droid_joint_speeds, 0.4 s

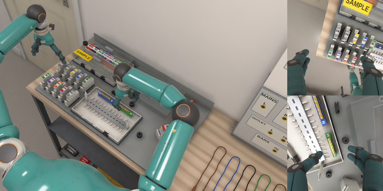R joints 139 42 -94 89 108 -81 103, 531 -2 93, 10 -2 -99, 86 -50 10, 63, tips 0 -41 145, 12 40 146, -12 39 147. L joints 133 81 -87 69 -75 104 -72, 576 400 187, 0 0 -100, 0 -100 0, 126, tips 0 75 145, 12 -74 147, -12 -74 147. Torso joints 351. Base. Camera -137 -274 1126, 57 17 -80, 35 -93 6

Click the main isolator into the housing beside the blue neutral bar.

[0.05, 0.78, -0.06, 0.55, 0.15, -0.07, 0.36, 0.49, 0.000, 0.000, 0.000, 0.000, 0.000, 0.000, 0.000, 0.000, 0.000, 0.00, 0.00, 0.00, 0.00, 0.00, 0.00, 0.00, 0.00, 0.000, 0.000, 0.000, 0.000, 0.000, 0.000, 0.000, 0.000, 0.000, 0.001, 0.000, 0.000, 0.000]
